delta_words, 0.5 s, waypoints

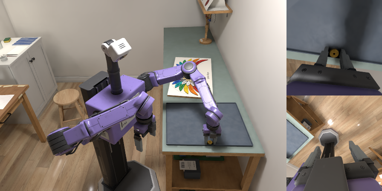R -35 741 674, 0 100 0, -56 0 -83, 94. L 328 1024 898, 0 100 0, 100 0 -8, 38. Base. Camera 1893, -4 59 81, 100 6 0

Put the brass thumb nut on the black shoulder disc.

R right 0 L up 6 close 38 B500500500
